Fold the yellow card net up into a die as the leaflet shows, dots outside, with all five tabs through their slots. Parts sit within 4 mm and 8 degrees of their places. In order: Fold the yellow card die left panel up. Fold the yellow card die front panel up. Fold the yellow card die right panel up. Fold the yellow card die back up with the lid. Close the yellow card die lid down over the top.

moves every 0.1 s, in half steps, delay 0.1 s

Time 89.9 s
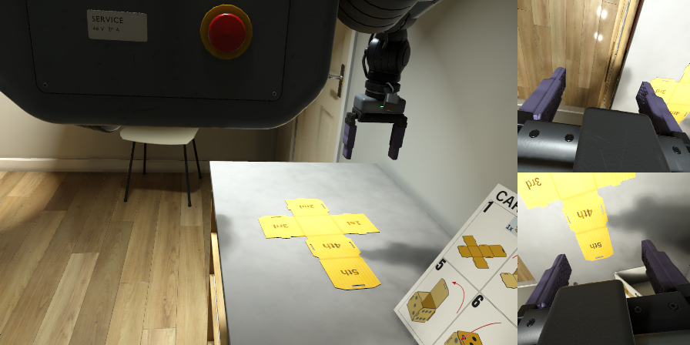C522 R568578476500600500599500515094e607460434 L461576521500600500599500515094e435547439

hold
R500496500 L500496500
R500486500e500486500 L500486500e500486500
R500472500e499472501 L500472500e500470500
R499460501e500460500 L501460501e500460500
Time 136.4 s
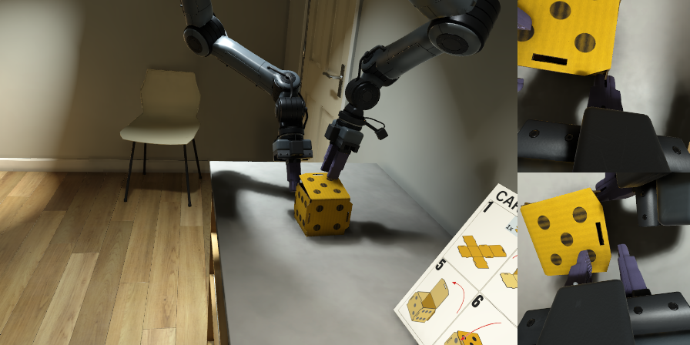C522 R555606513475597494478500598036e592505455 L534618512512584448402500478001e465531581

R500514500
R500508500
hold
hold
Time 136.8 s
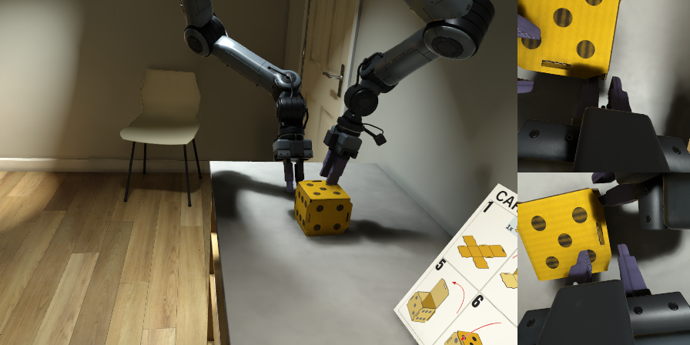C522 R554609514475597494478500598036e591506456 L534618512511585448402499478016e465531581

hold
hold
R504480502500500500504 L497486508500500500503
R511454500500500500534 L492468518500500500524
R523430498 L477452528
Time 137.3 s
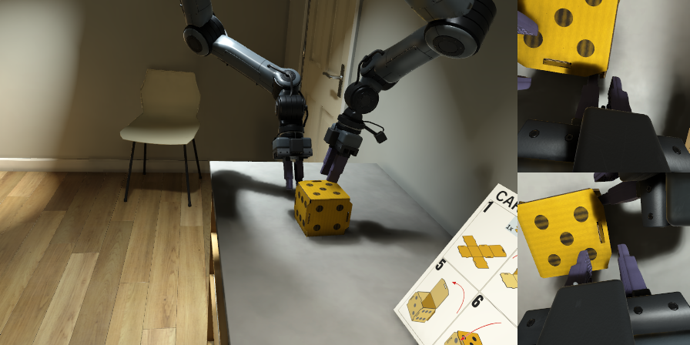C522 R556604514475597494478500598036e592504455 L533614514511585448402500478016e464530584

R529418492501500501540 L457444527500500500540
R529422492500500500540e532448481 L444450519500500500540
R527436491500500500540e530442494 L446464510500500500540
R517464495499500501531e519462496 L465482503500500500531
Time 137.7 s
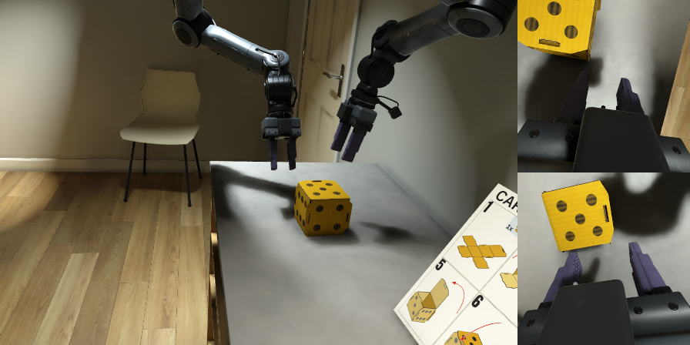C522 R562587512475597495478500598078e599493451 L523604518511585449402500478053e453526591

Re504490502
hold
hold
hold
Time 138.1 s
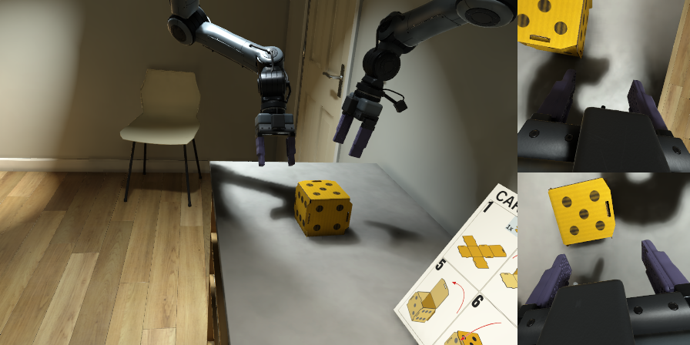C522 R563586512475597494478500598094e600492451 L521603518511585449402500478070e452525592

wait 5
L500498500
hold
hold
hold
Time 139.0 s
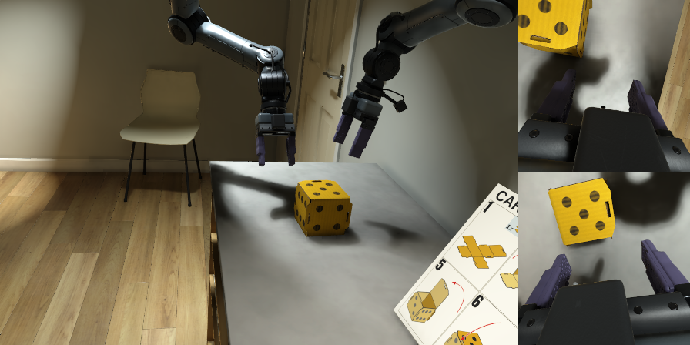C522 R562586512475597494478500598094e600492451 L521603518511585449402500478070e452525592

hold
hold
hold
hold
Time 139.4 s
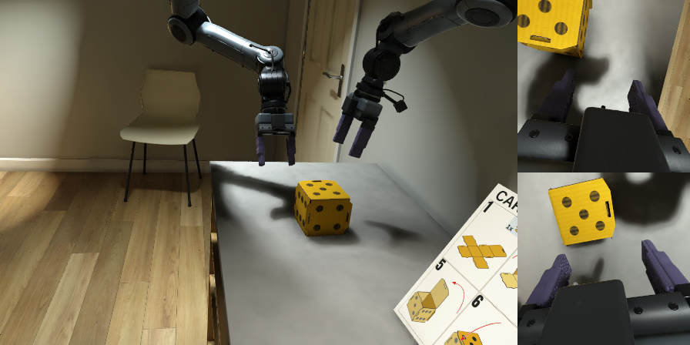C522 R562586512475597494478500598094e600492451 L521603518511585449402500478070e452525592

done
